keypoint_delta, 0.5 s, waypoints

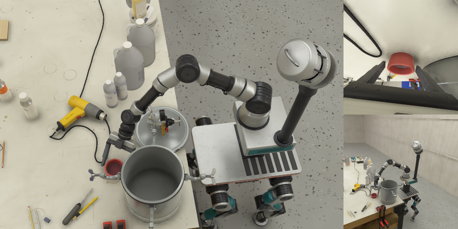R -240 1915 869, -30 72 -62, 90 0 -44, 108. Camera 2845, 1 85 52, 100 -2 0

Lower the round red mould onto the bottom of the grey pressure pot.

R492490482514527531514527531
